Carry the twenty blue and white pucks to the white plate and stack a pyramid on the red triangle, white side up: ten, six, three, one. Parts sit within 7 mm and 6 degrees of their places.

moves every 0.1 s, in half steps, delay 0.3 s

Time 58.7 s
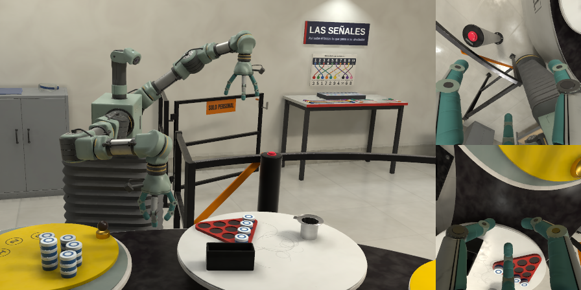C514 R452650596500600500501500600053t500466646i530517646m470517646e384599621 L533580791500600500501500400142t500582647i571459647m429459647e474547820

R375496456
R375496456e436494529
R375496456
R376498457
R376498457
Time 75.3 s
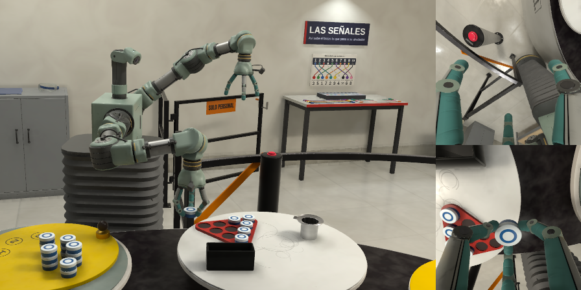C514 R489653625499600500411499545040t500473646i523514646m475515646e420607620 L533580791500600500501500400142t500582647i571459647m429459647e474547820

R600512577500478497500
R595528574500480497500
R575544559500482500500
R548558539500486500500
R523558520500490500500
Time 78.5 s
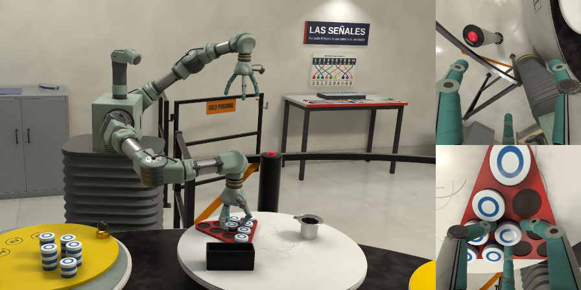C514 R520676648500600500402500520049t500468646i527516646m471517646e451622633 L533580791500600500501500400142t500582647i571459647m429459647e474547820

R457408479500512500500
R433420464500516500500t500498501i501500500m499500501
R410444449500520500500
R398466441500522500500t500498500
R390484435499524502500
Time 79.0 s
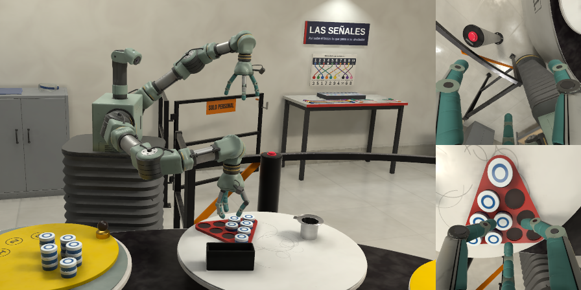C514 R514660644500600500404500527050t500467646i529517647m471517646e446613629 L533580791500600500501500400142t500582647i571459647m429459647e474547820

R389492436500524503500
R389494436502526501500
R389496436500528500500
R387496435500528500500
R387496435500528500500
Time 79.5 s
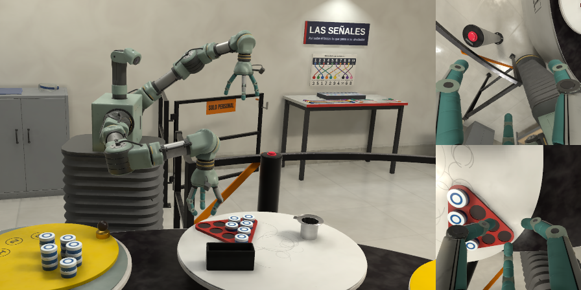C514 R490655629500600500410500544053t500465646i529517647m470517647e421607620 L533580791500600500501500400142t500582647i571459647m429459647e474548820

R389496436500528500500
R389496436500530500500
R389496436500530500500
R387496435500530500500
R387496435500528500500
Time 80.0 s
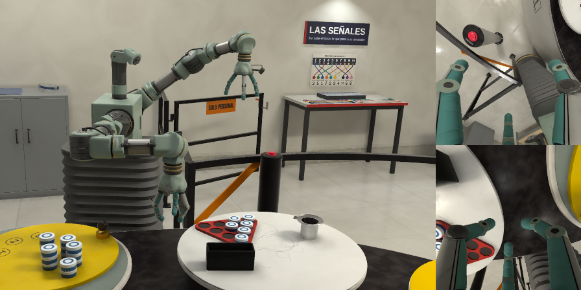C514 R464655614500600500423500564053t500465646i530517647m470517647e394596619 L533580791500600500501500400142t500582647i571459647m429459647e474548820

R387498435500528500500e425484523
R389496436499528502500
R389498436499528502500
R389496436499526502500
R389496436500524500500e452496522
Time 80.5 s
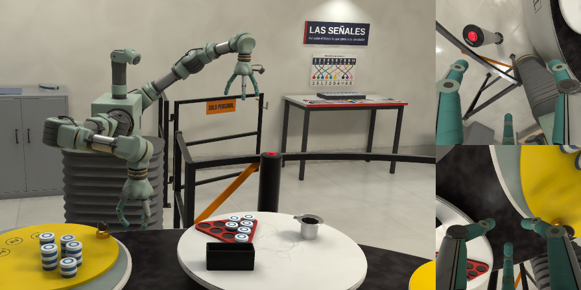C514 R438655598500600500440500580053t500465646i530517647m470517647e373590625 L533580791500600500501500400142t500582647i571459647m429459647e474548820

R389496436500522500500
R392498439500520500500
R403496444499518502500
R418496454499514502500
R442496469
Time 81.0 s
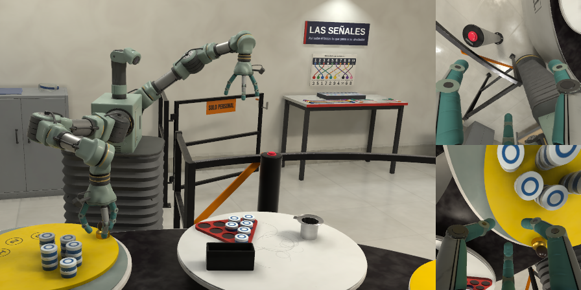C514 R413655583500600501457500590053t500465646i530517647m470517647e362588631 L533580791500600500501500400142t500582647i571459647m429459647e474548820

R462498480500504500500
R481496492
hold
hold
hold
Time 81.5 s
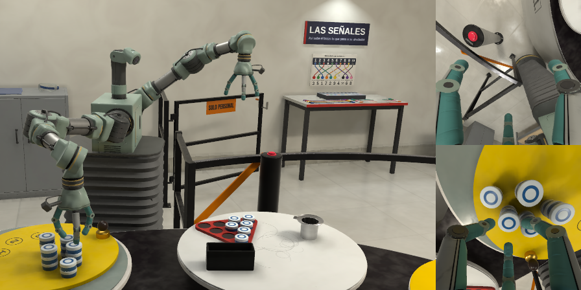C514 R400655575500600501463499593053t500465646i530517647m470517647e359587632 L533580791500600500501500400142t500582647i571459647m429459647e474548820

R499516502497500500500
R499532502e497526497
R499540502e498532496
R499534502
R499524502
R497514503
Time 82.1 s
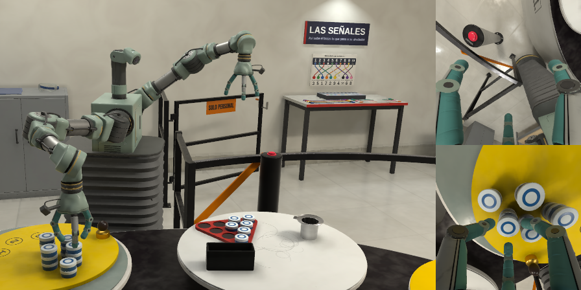C514 R400660575500600500463500593053t500465646i530517647m470517647e359591632 L533580791500600500501500400142t500582647i571459647m429459647e474548820

hold
hold
hold
R499498502t500508500i492495500m508495500
Rt500501500i497498499m503498499
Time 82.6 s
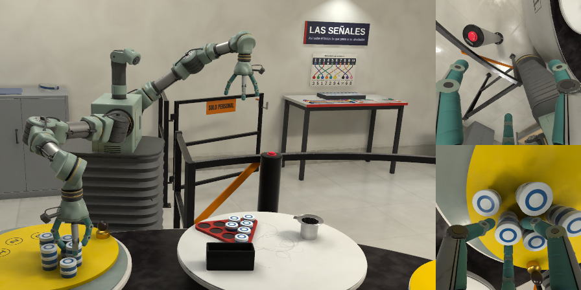C514 R400664575500600499463500593053t500465646i530517647m470517647e359593631 L533580791500600500501500400142t500582647i571459647m429459647e474548820

Rt500505499i492496498m508495498
Rt500501500i499499499m502499499
Rt500506499i494497498m507496498
Rt500509497i489494496m511494496
Rt500512496i485492494m515492494
hold
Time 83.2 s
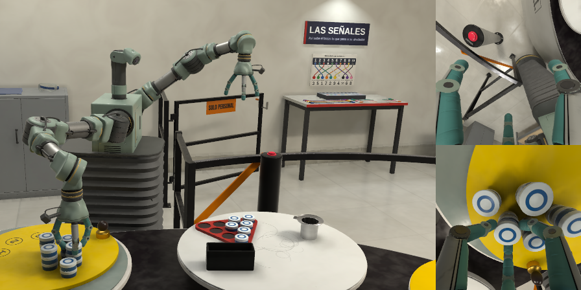C514 R400664575500600500463500593043t500469646i525514646m475514646e359593631 L533580791500600500501500400142t500582647i571459647m429459647e474548820

R497488503
R497476503
R502460504
R508448507
R530448518500496500500
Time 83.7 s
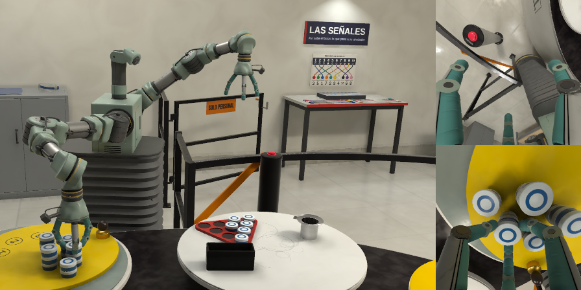C514 R400663575500600499463500593040t500471646i524514646m476514646e359592631 L533580791500600500501500400142t500582647i571459647m429459647e474548820

R556458533500490500500
R586472547500484500500e529494485
R603484554500480500500
R612492557501478498500
R612496559501476498500
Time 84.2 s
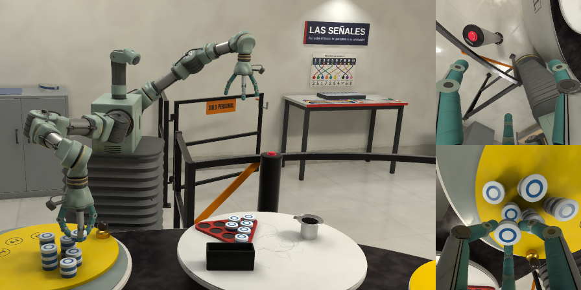C514 R407654579499600499459500591040t500471646i524514646m476514646e361586631 L533580791500600500501500400142t500582647i571459647m429459647e474548820

R612496559501474498500e560512473
R611496561500472500500e566514472
R612496559500470500500e574518472
R612498559500470500500e582520472
R614498561500470500500e592528473
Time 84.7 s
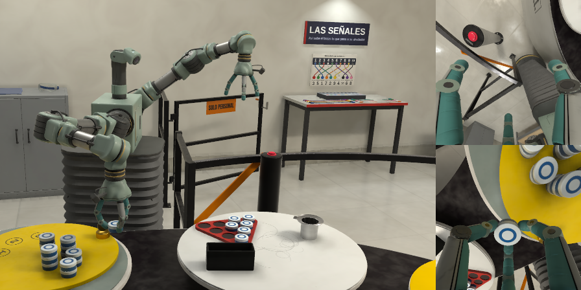C514 R434653592500600500443500582040t500471646i524514646m476514646e373588625 L533580791500600500501500400142t500582647i571459647m429459647e474548820

R614498561501470498500e593532477
R612496559500470497500e602544479
R612498559500470497500
R612496559500468500500
R612498559500470500500
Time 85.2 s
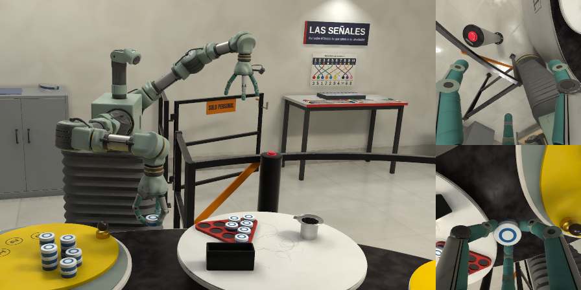C514 R461653605500600500425500566040t500471646i524514646m476514646e394594620 L533580791500600500501500400142t500582647i571459647m429459647e474548820

R612498559500470500500
R612498559498472499500
R612500559500472500500
R612506559500474500500
R606516557500476500500e615516541
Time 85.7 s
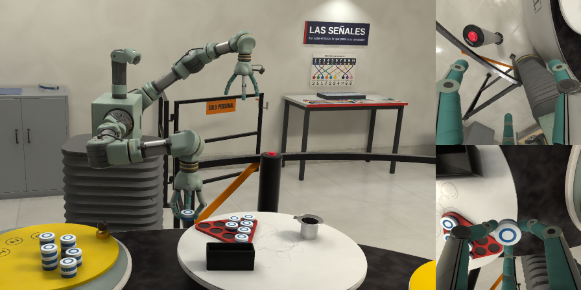C514 R487653618500600500411500545040t500471646i523514646m476514646e421608620 L533580791500600500501500400142t500582647i571459647m429459647e474547820

R599528553498478499500e601508542
R577542542498480499500
R550556527498484499500
R522556514500490497500
R506544505500494497500
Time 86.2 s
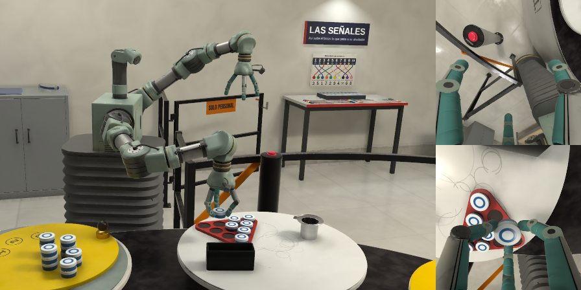C514 R513657631499600500404499527040t500471646i523514646m476514646e445613629 L533580791500600500501500400142t500582647i571459647m429459647e474547820

R499526502
hold
R497500503
hold
hold
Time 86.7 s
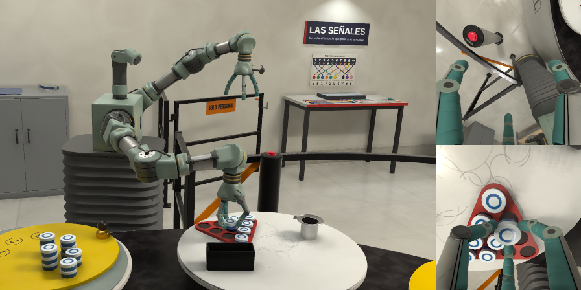C514 R518668633500600500402500520040t500471646i523514646m476514646e447617630 L533580791500600500501500400142t500582647i571459647m429459647e474547820

hold
hold
hold
R496496502
hold
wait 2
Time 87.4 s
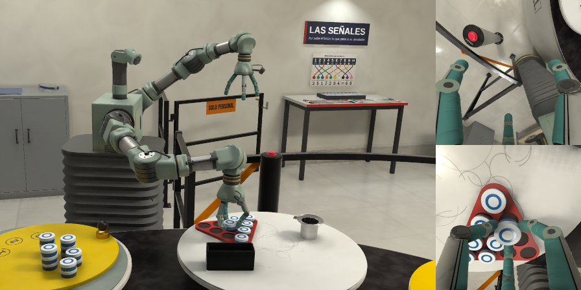C514 R517668633500600500402500520040t500471646i523514646m476514646e447618630 L533580791500600500501500400142t500582647i571459647m429459647e474547820

R496510505
R495524506i487491495
R495532506
R496528505500500500500
R497522503
R497516503
R497510503
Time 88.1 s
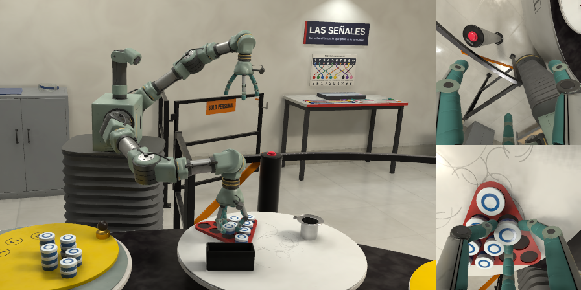C514 R517674634500600500402500520040t500471646i524513646m477514646e446620630 L533580791500600500501500400142t500582647i571459647m429459647e474547820

R499506502t500508497i490494496m510493496
Rt500503499i496498499m503498499
Rt500499500i501500500m499500500
Rt500498500i502501500m498501500
Rt500497500i503501500m498502500
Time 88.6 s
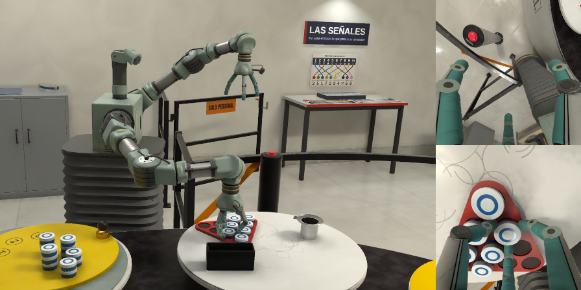C514 R517677634500600500402500520041t500470646i524514646m476514646e446621631 L533580791500600500501500400142t500582647i571459647m429459647e474547820

Ri502501500
R496496502m498501500
R496486502i502501500m498501500
R496468502t500501500
R493440502t500501500i502501500m498501500
R484416497
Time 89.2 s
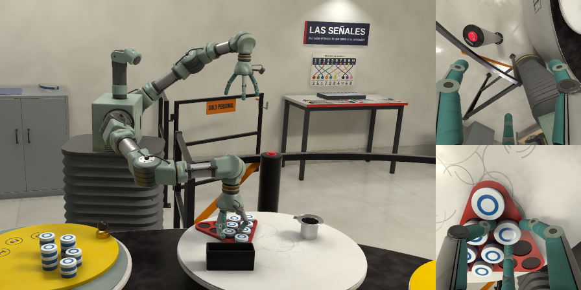C514 R517677634500600500402500520046t500467646i526515646m474515646e446621630 L533580791500600500501500400142t500582647i571459647m429459647e474548820

R461410487500502500500
R437418478t500498500i502501500m498501500
R411440469500504500500
R394460461500504500500
R383480458502504501500
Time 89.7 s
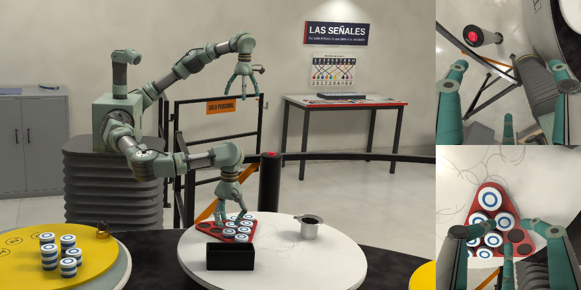C514 R513662632500600500402500521049t500468646i528516646m472517646e441613627 L533580791500600500501500400142t500582647i571459647m429459647e474547820

R383490458502504501500
R383496458502506501500
R385496456500506500500
R383496458499506502500
R383496458500504500500
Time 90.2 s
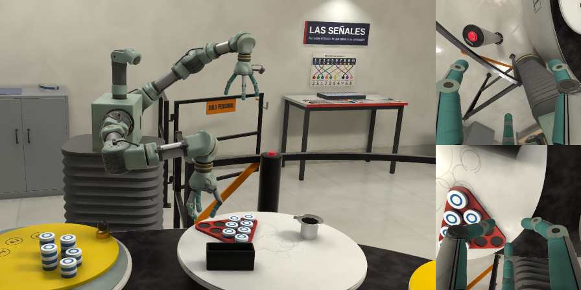C514 R488655623500600500403500524052t500466646i530517646m470517646e416606619 L533580791500600500501500400142t500582647i571459647m429459647e474548820

R383496458500506500500
R382496457500506500500
R382496457500506500500e405466521
R383496455500506500500e407474526
R383496458e411480529
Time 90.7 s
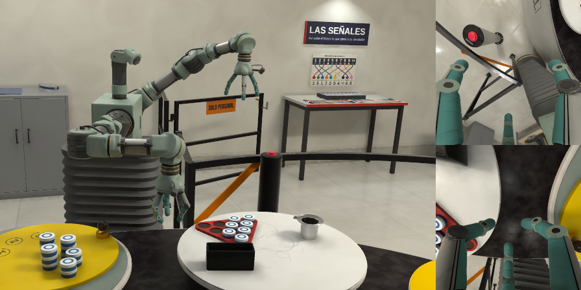C514 R462655612500600499404500528052t500466646i530517646m470517646e389594620 L533580791500600500501500400142t500582647i571459647m429459647e474548820

R383496458500504500500e420480532
R383496458500506500500e422480536
R383496455e430484535
R383496455500504500500e435488536
R383498458499504502500e446492533
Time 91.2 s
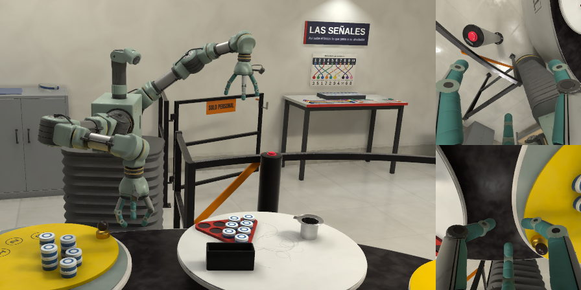C514 R435655602500600500405500532052t500466646i530517646m470517646e367588628 L533580791500600500501500400142t500582647i571459647m429459647e474548820

R385496459499506502500e451490532
R388496459e457496529
R401496462500504500500
R417498471
R443498480
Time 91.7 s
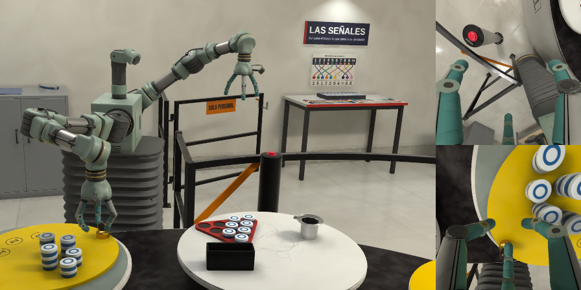C514 R408655591500600500407500536052t500466646i530517646m470517646e353586637 L533580791500600500501500400142t500582647i571459647m429459647e474548820

R462496489
R481496494
hold
hold
hold
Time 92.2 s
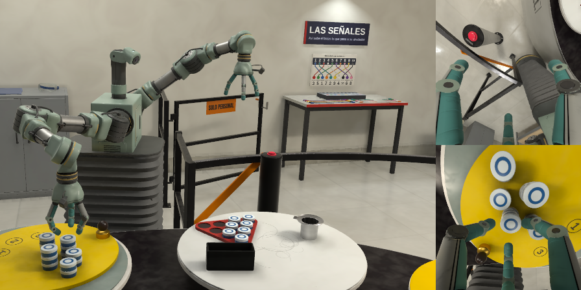C514 R393655586500600500407500537052t500466646i530517646m470517646e348585640 L533580791500600500501500400142t500582647i571459647m429459647e474548820

hold
hold
R500498503
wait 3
R497514503
R496532505
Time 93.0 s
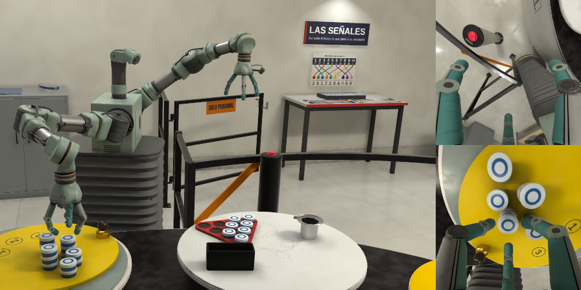C514 R393655585500600499407500537052t500466646i530517646m470517646e349585640 L533580791500600500501500400142t500582647i571459647m429459647e474548820

R498540506501500498500
R497536503
R499524502
R499514502
hold
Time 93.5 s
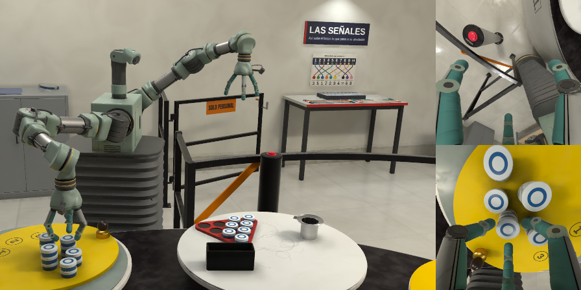C514 R393662586500600500407500537052t500466646i530517646m470517646e348589639 L533580791500600500501500400142t500582647i571459647m429459647e474548820

hold
hold
Rt500508500i493497500m506496500
Rt500511500i490495500m509494500
Rt500505500i496498500m504498500
Rt500502499i496497499m504498499
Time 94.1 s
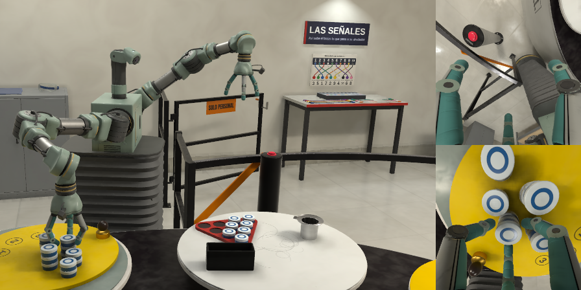C514 R393664586500600500407500537050t500467646i529516646m471517646e348590639 L533580791500600500501500400142t500582647i571459647m429459647e474548820

Rt500506497i490494496m509495496
Rt500510496i486492494m513492494
R499490502
R497478503m512494496
R499462504i488493495e503488500
